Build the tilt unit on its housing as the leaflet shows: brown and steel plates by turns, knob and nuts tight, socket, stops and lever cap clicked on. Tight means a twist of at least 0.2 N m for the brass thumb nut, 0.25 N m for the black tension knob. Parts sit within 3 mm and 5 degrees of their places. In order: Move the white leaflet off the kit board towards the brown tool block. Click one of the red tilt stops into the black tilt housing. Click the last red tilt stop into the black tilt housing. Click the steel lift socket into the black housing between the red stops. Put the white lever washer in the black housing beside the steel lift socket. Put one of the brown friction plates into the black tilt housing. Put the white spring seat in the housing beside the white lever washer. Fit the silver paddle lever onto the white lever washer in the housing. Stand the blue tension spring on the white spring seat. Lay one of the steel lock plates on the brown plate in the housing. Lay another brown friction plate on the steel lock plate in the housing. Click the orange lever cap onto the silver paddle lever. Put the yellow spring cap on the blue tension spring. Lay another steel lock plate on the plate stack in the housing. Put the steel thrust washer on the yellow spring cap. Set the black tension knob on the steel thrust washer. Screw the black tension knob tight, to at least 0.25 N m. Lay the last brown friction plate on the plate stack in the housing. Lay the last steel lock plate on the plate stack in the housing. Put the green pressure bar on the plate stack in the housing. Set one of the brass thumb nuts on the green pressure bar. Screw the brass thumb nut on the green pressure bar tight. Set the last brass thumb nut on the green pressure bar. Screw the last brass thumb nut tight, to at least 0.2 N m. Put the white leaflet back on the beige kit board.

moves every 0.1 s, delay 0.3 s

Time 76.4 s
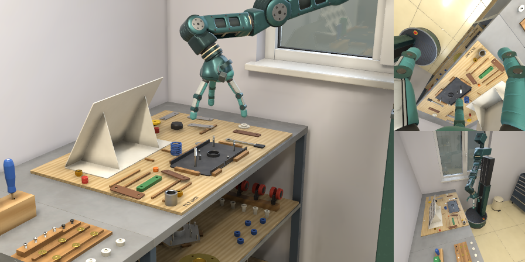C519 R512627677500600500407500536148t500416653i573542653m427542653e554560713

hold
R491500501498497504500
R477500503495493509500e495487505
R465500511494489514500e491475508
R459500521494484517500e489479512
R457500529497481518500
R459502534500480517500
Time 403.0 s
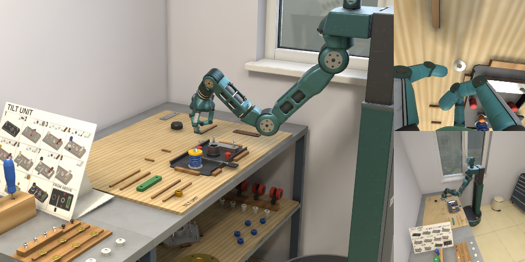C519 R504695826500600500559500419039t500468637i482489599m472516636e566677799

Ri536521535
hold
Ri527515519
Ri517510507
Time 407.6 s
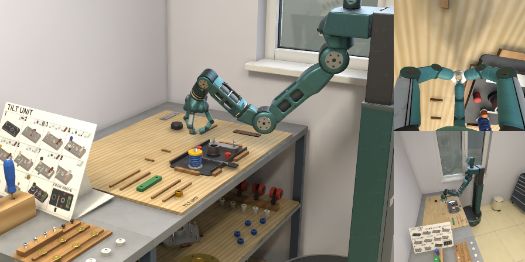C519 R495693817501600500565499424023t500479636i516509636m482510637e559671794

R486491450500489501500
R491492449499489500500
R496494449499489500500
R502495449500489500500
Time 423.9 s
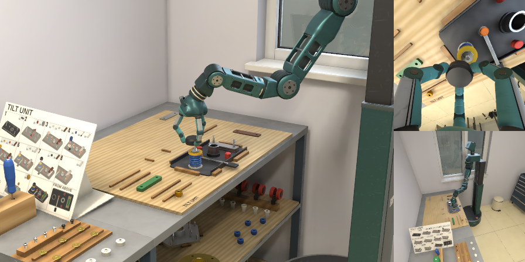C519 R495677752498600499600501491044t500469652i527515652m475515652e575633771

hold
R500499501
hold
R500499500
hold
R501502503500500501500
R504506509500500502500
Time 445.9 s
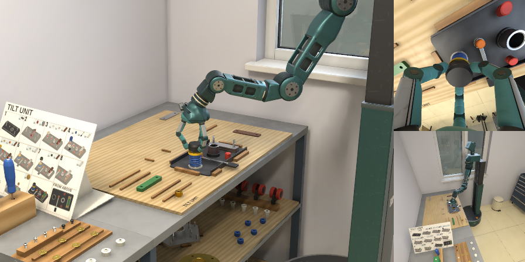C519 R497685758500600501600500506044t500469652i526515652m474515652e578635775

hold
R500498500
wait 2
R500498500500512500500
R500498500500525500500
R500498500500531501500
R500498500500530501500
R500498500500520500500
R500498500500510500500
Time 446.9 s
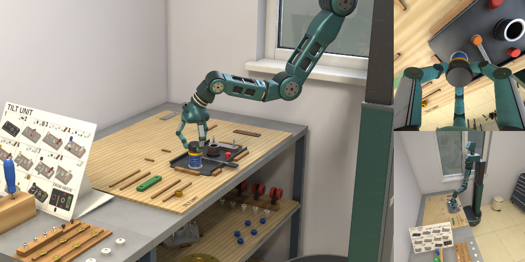C519 R497685758500600501598500479044t500469652i526515652m474515652e577634773

hold
hold
hold
hold
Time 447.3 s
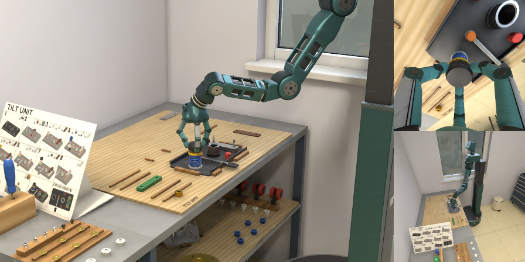C519 R497685758500600501593500464044t500469652i526515652m474515652e576633771

hold
R500497500
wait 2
Rt500511497i486492495m514492495
Rt500499500i499500500m501500500
Ri501500500m499500500
Rt500499500i501500500m499500500
R501500500t500498499i501500499m499501499
Rt500497499i501501499m498501499
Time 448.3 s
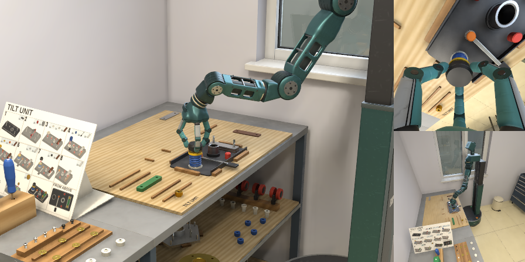C519 R497684758500600500593500463048t500467653i528516653m472516653e576633771

Rt500493500i507504499m493504499
hold
Ri504502500
Rm499501500
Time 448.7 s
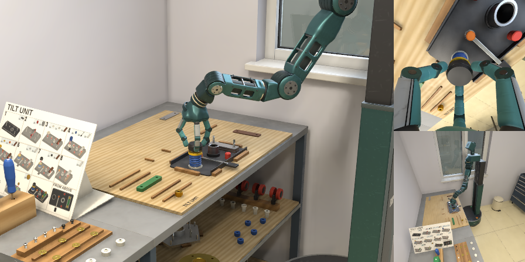C519 R497684758500600500592501461055t500464652i531518652m469518652e576633771

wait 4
R500501500
hold
hold
R500500500
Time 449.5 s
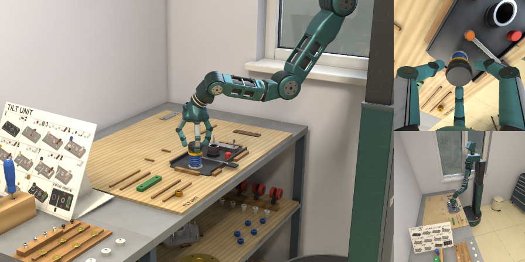C519 R497684758500600501592500461063t500460652i535520652m465520652e576633771

hold
R500498500
R500488500
R500478500
R500472500
R500473500
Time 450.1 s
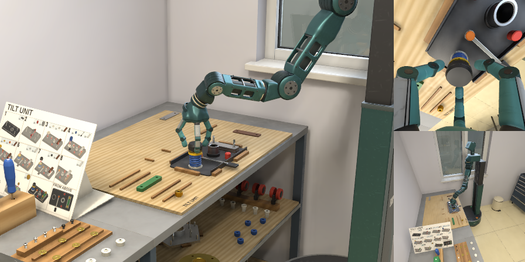C519 R497684758500600501592500461063t500460652i535520652m465520652e576633771

R500483500
R500494500
hold
hold
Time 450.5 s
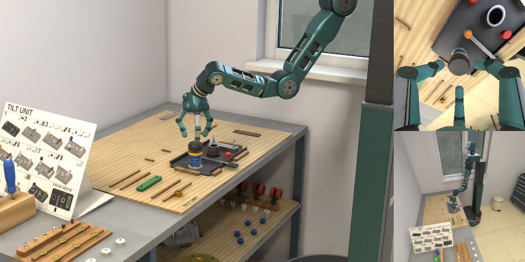C519 R497673758499600500592501461063t500460652i535520652m465520652e574632771

Rt500497501i502501501m498501501
Rt500487503i511506503m489506503
Rt500473503i524514503m476514503
Rt500467500i531518500m469518500
Rt500473498i527515497m473515497
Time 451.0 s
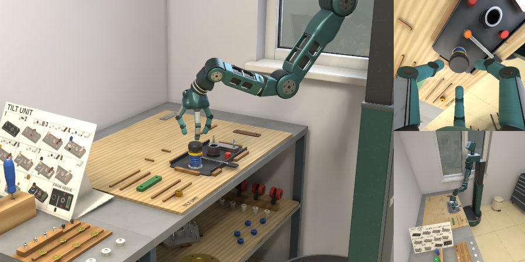C519 R497672758500600501592500461072t500455654i538522654m462522654e574632771

Rt500484498
Rt500490498
hold
Rt500498499
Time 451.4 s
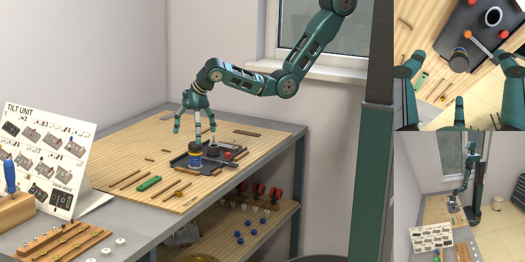C519 R497672758500600501592500461146t500419654i571541653m429541653e574632771

R499503504500505500500t500512500i495497500m505497500
R498508511499515501500t500513500i490494500m510494500
R497510517499525501500t500511500i491495500m510494500
R496509520499530502500t500507499i491495499m509495499
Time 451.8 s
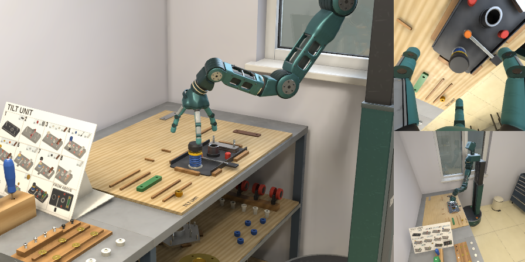C519 R497673759500600500590500456142t500422653i569540653m431540653e574632771

R495507520499532503500i491495500m509495500
R495505520499533503500t500504500i491495500m510494500
R494504521499533503500t500506500i490494500m511494500
R493504521498533503500t500507500i491495500m510494500
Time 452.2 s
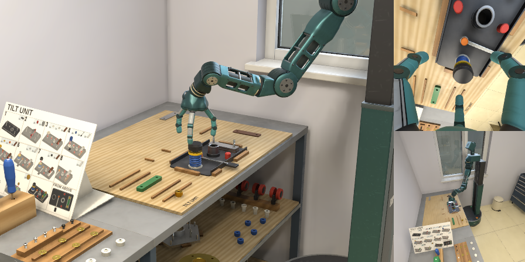C519 R495677766497600499567501426118t500432652i558534653m442534652e572631772

R492503521498533503500t500508500i490494500m510494500
R492503521497533503500t500508500i490494500m510494499
R493503521497532504500t500508500i490494497m510494495
R493502522497532504500t500509500i490494492m510494490
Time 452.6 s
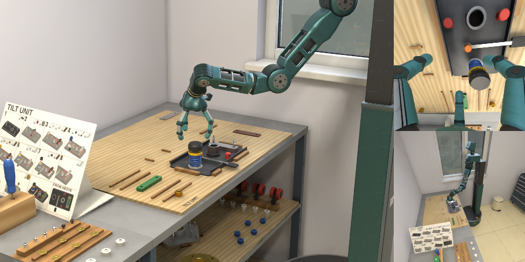C519 R492678775492600499525501403095t500439653i547527653m455526653e566626773

R493502522496532504500t500508500i490494488m511494486
R493502522496532504500t500511496i491495487m504498493
R494503523495533504500t500512491i496498493m503498494
R494502523495533504500t500511488i498499496
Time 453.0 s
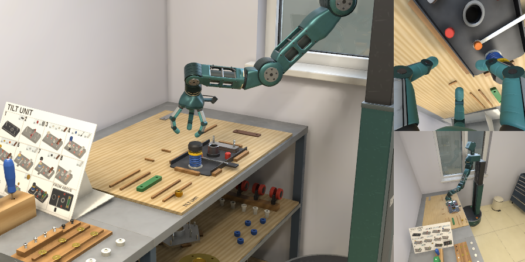C519 R489680784485599499478496402065t500450653i533519645m469518642e559621777

R495502523495532504500t500510490i500500499m501500500
R496501522494532505500t500509498i493496496m507496497
R497502523493532505500t500497503i500500499m501500499
R498502524493532504500t500498499
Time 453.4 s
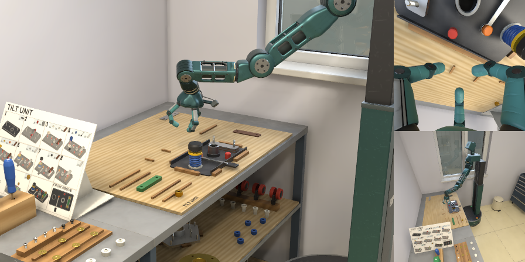C519 R486681795479598501432486428048t500467639i528516637m472516638e553614783

R498502524493532503500t500500496
R499502523493532504500i501501501
R501502523493532504500t500502497
R504502523492531503500
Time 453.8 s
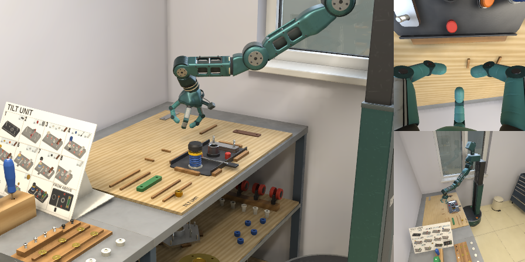C519 R485682803474596502410476463047t500467639i527516636m473515636e549609791

R504501523491531503500t500500499
R505502523491532504500
R507502523492532503500
R509502522491531503500
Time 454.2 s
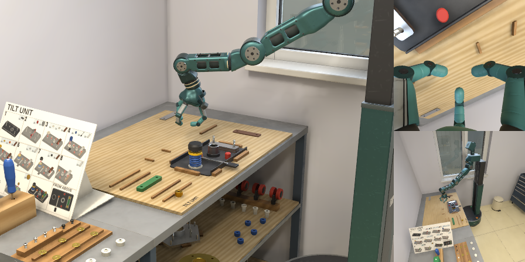C519 R486682813470595504405470510046t500469636i528516636m473516636e550608800

R509502521491531503500
R512503521491531502500
R513502521491532502500
R514502520491532502500
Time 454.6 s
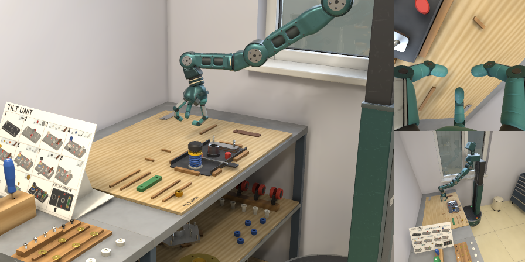C519 R490683823469595507425471560047t500468636i528516636m473516636e556613807

R515502519491532502500
R516502518491531502500
R517503517491531502500
R519503517491532501500
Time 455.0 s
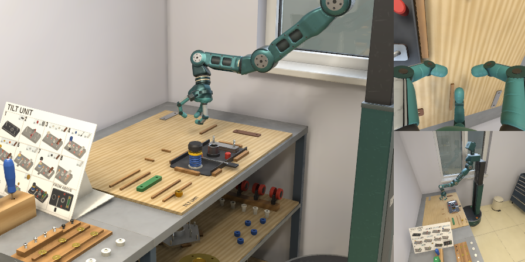C519 R495684831470595509457478587047t500468636i528516636m473516636e564620813

R520502516491532501500
R520502515491531501500
R521503514492532501500
R521503513492532500500
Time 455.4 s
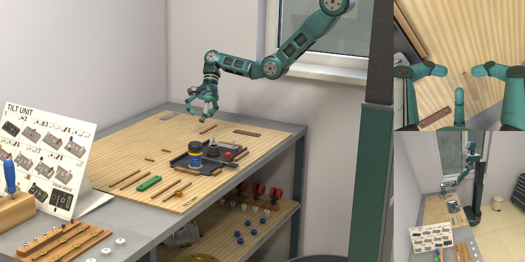C519 R503685838472596509501490600047t500468636i528516636m473516636e575628814

R521503512492532500500
R522503512492532500500
R523503511493532501500
R522503510493532501500
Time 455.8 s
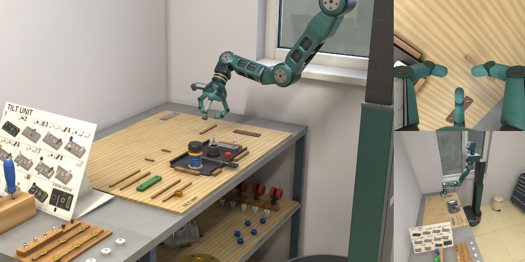C519 R512686843477597510546502589047t500468636i528516636m473516636e585635813

R522503510493532500500
R522504510493532500500
R522504509494532500500
R522505508494532500500
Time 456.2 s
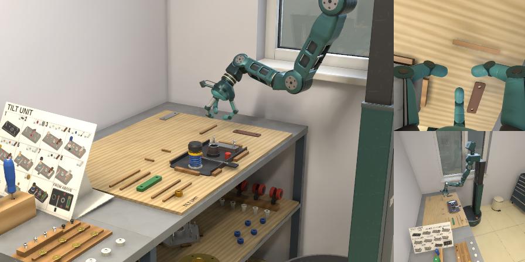C519 R521687848480598509581511557047t500468636i528516636m473516636e595640808

R520504508495532500500
R520505508495533500500
R519506508495533501500
R519507508495532502500
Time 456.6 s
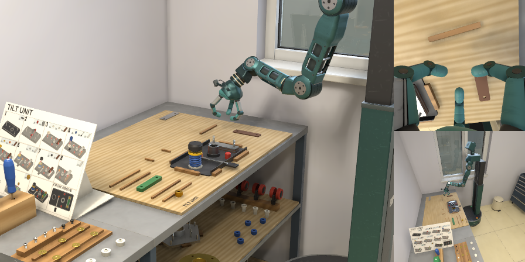C519 R531689852485598508599515507047t500468636i528516636m473516636e603643803

R517509508496531502500
R514513508497528501500
R510512506498520501500
hold
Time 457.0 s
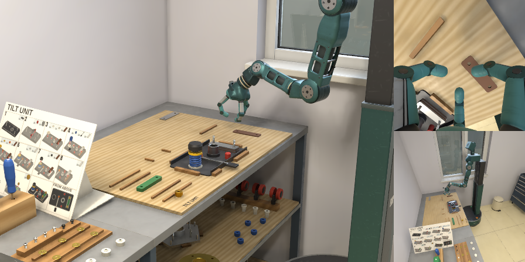C519 R539693856486599508591516461047t500468636i528516636m473516636e609645798

R501502500500503500500
hold
hold
hold
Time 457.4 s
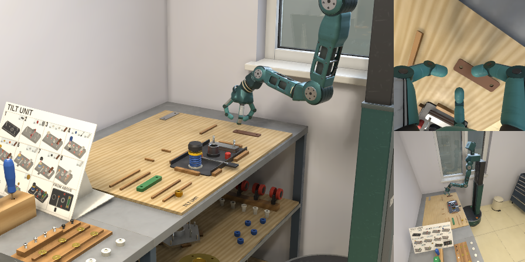C519 R541695857486599508584516449047t500468636i528516636m473516636e610646796

R500510500
R500519500500499499500
R500523500
R500520500
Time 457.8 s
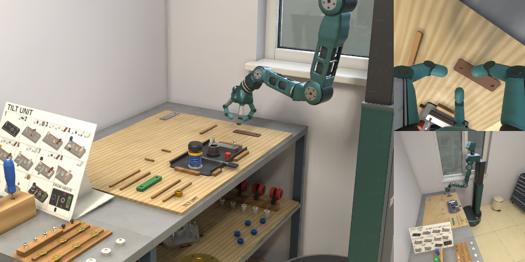C519 R541697857486599508584516449047t500468636i528516636m473516636e610646796

R500516499
R500510500
R500505500
hold
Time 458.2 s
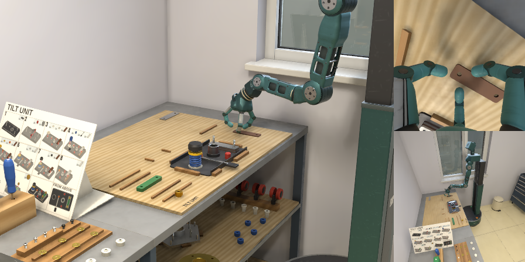C519 R541705857487599508585515449047t500468636i528516636m473516636e610646796

hold
Rt500505500i496498500m504498500
Rt500509500
Rt500506500i496498500
Rt500504500i496498501m504498501
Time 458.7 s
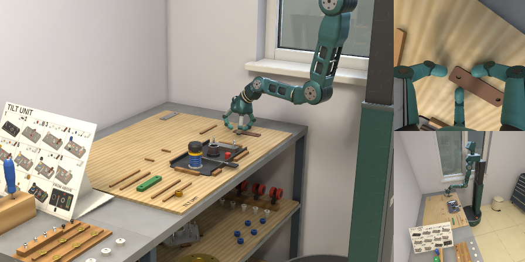C519 R541706857487599508585515449045t500469636i527515636m473515636e610646796

Rt500502500i496498501m504498501
R500501500t500499499i498499499m502499499
Rt500504496i491495494m509495494
Rt500509494i484491489m516491489
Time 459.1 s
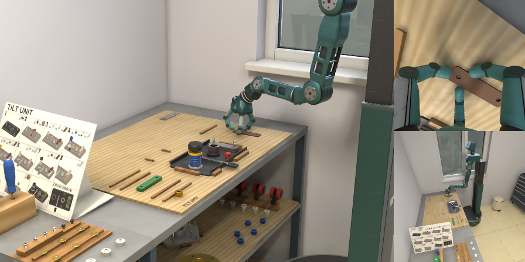C519 R541706857487599508585516449035t500477637i524514637m476514637e610646796

Rt500511494i481489487m519489487
Rt500507496i481489486
Rt500502499i481489487
Rt500498502i483490489m517490489
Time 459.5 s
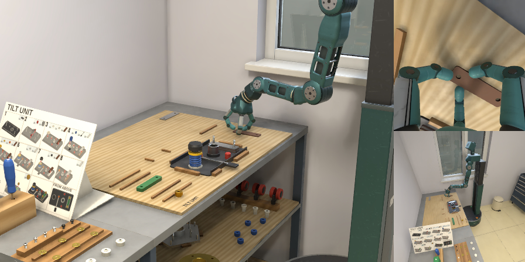C519 R541706857487599508585515449031t500483632i524514636m476514636e610646796

Rt500497502i484491490m516491490
Rt500496502i486492491m514492491
Ri487492492m513492492
Rt500498501i487493492
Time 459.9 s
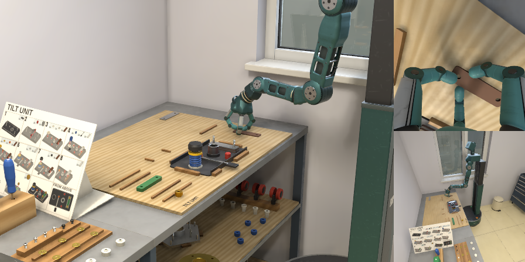C519 R541706857487599508585515449029t500486631i524514636m476514636e610646796

Rm512493493
hold
Rm513492492
Ri486492492
Rt500501499i486492491
Rm514492491
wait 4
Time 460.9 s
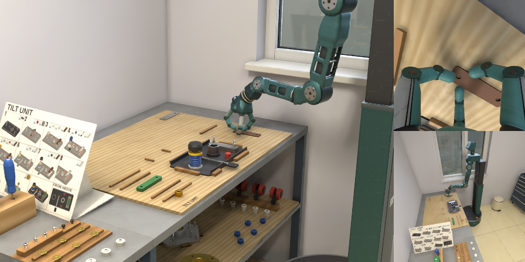C519 R541706857487599508585515449031t500483631i524514636m476514636e610646796

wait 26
R500491500
R499482500500499500500
R495477502501495500500
R491479503503489500500
R486484503504479499500
R482490502505471499500
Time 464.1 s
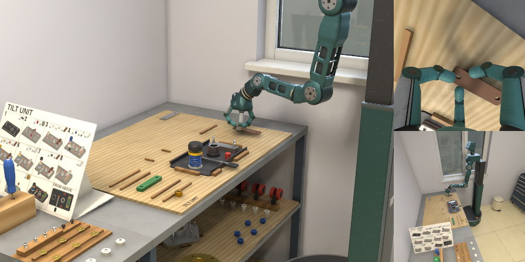C519 R540701857487599508586516452031t500483631i524514636m476514636e610646796

R481494501505468499500
R482495500505467498500
R483495499506466498500
R484496497506466498500
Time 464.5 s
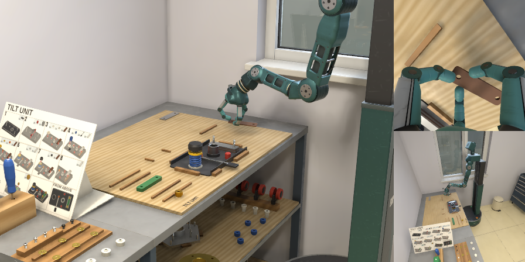C519 R533695858484598510598516494031t500483631i524514636m476514636e605644802

R485497496505466498500
R485497496505467497500
R485497496506467497500
R486497495506467497500
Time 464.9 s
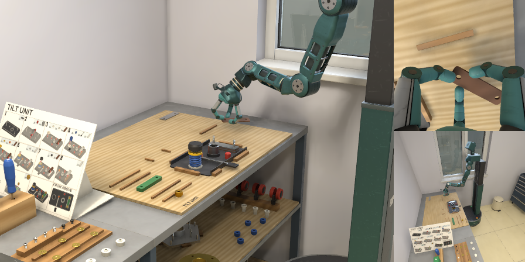C519 R527694856483598510592512537031t500483631i524514636m476514636e598641809

R487497494505466498500
R487498493505466497500
R488498493505467497500
R488498493505467497500
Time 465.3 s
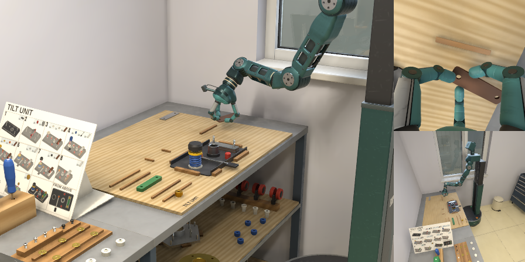C519 R521693854482598510564504577031t500483631i524514636m476514636e590635816

R488498492505467497500
R488498491506467497500
R490498491506467497500
R490498491506466497500
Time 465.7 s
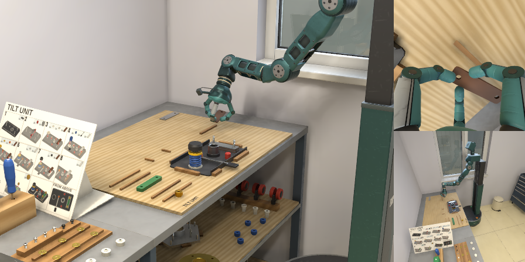C519 R515692851481598509520495598031t500483631i524514636m476514636e580628820

R490498491506466497500
R491498490505467497500
R492499489505467497500
R492499489505467497500
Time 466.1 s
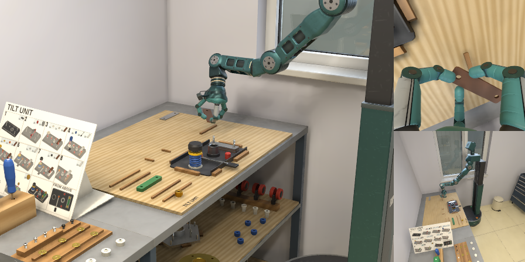C519 R511692847481598508465486593031t500483631i524514636m476514636e570621822

R492498488506467497500
R493498488506467497500
R494499488505466497500
R494499488505466497500
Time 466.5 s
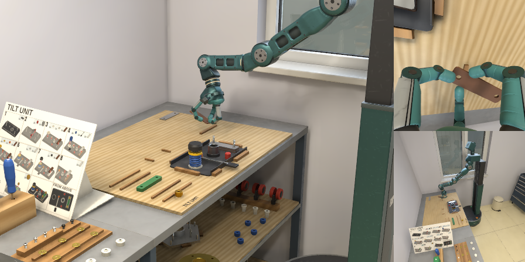C519 R508691843481598506430482569031t500483631i524514636m476514636e562614819

R494498488505467497500
R496499487505467497500
R497499487505467497500
R498500486505467497500
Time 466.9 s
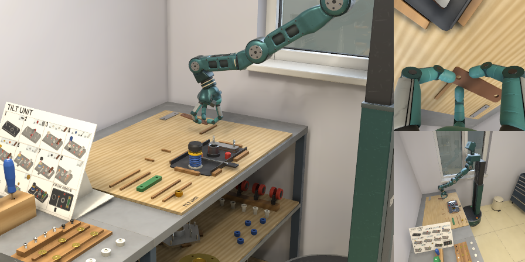C519 R505691837483598504404482520031t500483631i524514636m476514636e556611814

R497499487505466498500
R498500487504466497500
R499499486504467497500
R499499486504467498500
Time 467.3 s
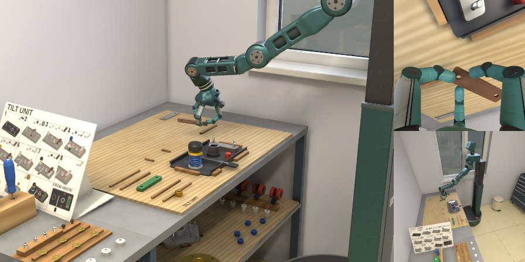C519 R504690831485599503405486471031t500483631i524514636m476514636e557616806

R500500486504466498500
R501500486504466497500
R502500485504466497500
R502500485503467498500
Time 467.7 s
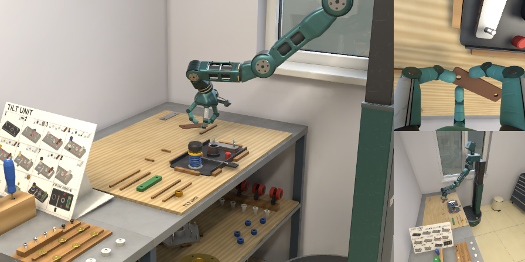C519 R504690826487599502426492433031t500483631i524514636m476514636e562623799

R503500486503467498500
R503499486502466498500
R504499486502466498500
R505500486502466498500
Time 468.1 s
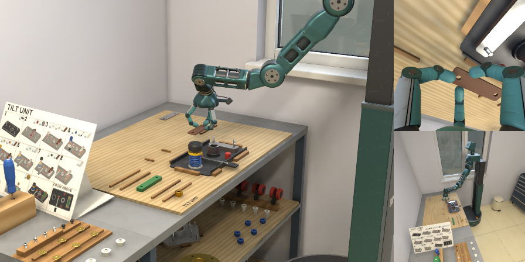C519 R505690820491600501472499404031t500483631i524514636m476514636e570630793

R506500486502467497500
R507500486501466497500
R508500486501466498500
R509500486501466498500
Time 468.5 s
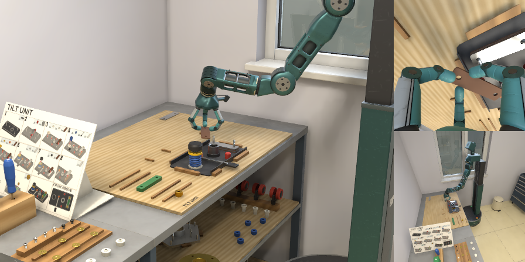C519 R507690814495600500521501402031t500483631i524514636m476514636e578636790

R510500486500467497500
R511500486500467497500
R513500487500469497500
R515500489499473497500
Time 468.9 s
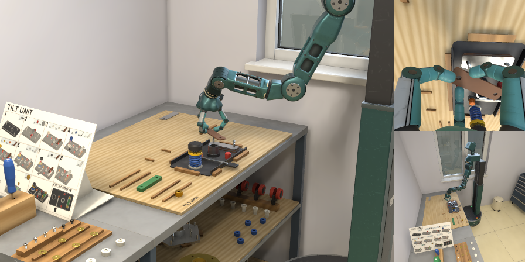C519 R511690807499600499565500424031t500483631i524514636m476514636e587640789

R510500494499484498500
R504500498499494499500
hold
hold
